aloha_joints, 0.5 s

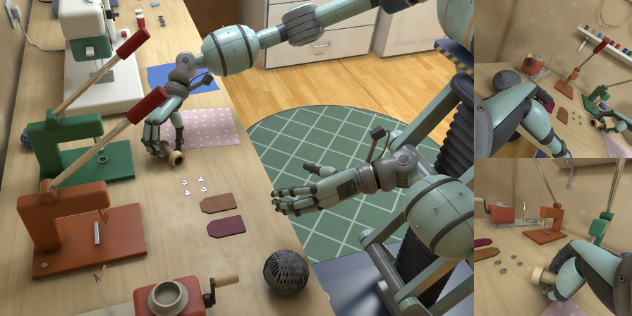R joints 48 34 -44 48 -76 50 138, 682 -263 26, -1 45 -89, 88 43 21, 35, tips 15 21 124, 21 71 125, 4 72 125, -12 72 122. L joints 30 31 -81 121 -33 -71 152, 455 -20 87, 51 -75 -43, -82 -57 0, 96, tips 15 13 123, 21 -102 125, 4 -106 125, -12 -107 121. Torso joints 417. Camera 746 570 733, -21 -72 -67, -96 28 0
[0.532, 0.536, -1.422, 2.115, -0.581, -1.247, 2.657, 1.00, 0.015, 0.013, 0.123, 0.021, -0.102, 0.125, 0.004, -0.106, 0.125, -0.012, -0.107, 0.121, 0.843, 0.595, -0.764, 0.834, -1.320, 0.871, 2.417, 0.36, 0.015, 0.021, 0.124, 0.021, 0.071, 0.125, 0.004, 0.072, 0.125, -0.012, 0.072, 0.122, 0.417]

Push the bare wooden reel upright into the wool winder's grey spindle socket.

[0.532, 0.536, -1.422, 2.115, -0.581, -1.247, 2.656, 1.00, 0.015, 0.013, 0.123, 0.022, -0.106, 0.124, 0.004, -0.106, 0.125, -0.013, -0.106, 0.121, 0.843, 0.595, -0.764, 0.834, -1.320, 0.871, 2.417, 0.18, 0.016, 0.041, 0.119, 0.021, 0.060, 0.123, 0.004, 0.066, 0.124, -0.012, 0.065, 0.122, 0.417]
